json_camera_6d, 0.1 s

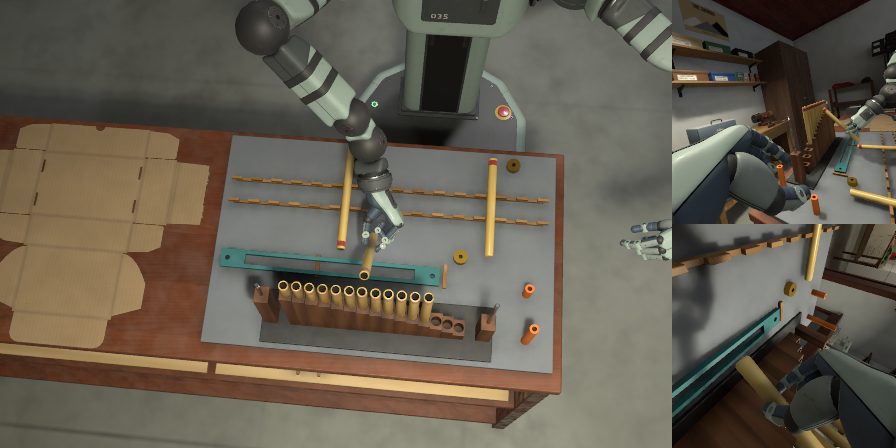R 71 39 1615, -43 85 32, 90 44 4, 6, tips 13 25 104, 13 51 105, 5 37 53, -9 36 47. L 527 22 1492, -69 -1 72, 62 -52 59, 19, tips 13 -17 104, 13 -62 105, 6 -37 62, -9 -34 56. Base. Camera 1664, -5 -33 -94
{"right": {"position": [0.071, 0.039, 1.615], "rotation": [0.108, -0.299, 0.948, 0.896, 0.442, 0.038], "gripper": 0.006, "thumb": [0.013, 0.025, 0.104], "index": [0.013, 0.051, 0.105], "middle": [0.005, 0.037, 0.053], "ring": [-0.009, 0.036, 0.047]}, "left": {"position": [0.527, 0.022, 1.492], "rotation": [-0.372, -0.852, -0.369, 0.618, -0.524, 0.586], "gripper": 0.019, "thumb": [0.013, -0.017, 0.104], "index": [0.013, -0.062, 0.105], "middle": [0.006, -0.037, 0.062], "ring": [-0.009, -0.034, 0.056]}, "base": [0.000, 0.000, 0.000]}

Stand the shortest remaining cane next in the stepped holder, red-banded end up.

{"right": {"position": [0.117, 0.066, 1.589], "rotation": [0.099, -0.084, 0.992, 0.855, 0.516, -0.042], "gripper": 0.000, "thumb": [0.013, 0.036, 0.101], "index": [0.014, 0.043, 0.102], "middle": [0.005, 0.037, 0.053], "ring": [-0.009, 0.036, 0.047]}, "left": {"position": [0.527, 0.022, 1.492], "rotation": [-0.372, -0.851, -0.369, 0.618, -0.524, 0.586], "gripper": 0.019, "thumb": [0.012, -0.017, 0.105], "index": [0.012, -0.061, 0.105], "middle": [0.005, -0.037, 0.062], "ring": [-0.009, -0.034, 0.055]}, "base": [0.000, 0.000, 0.000]}
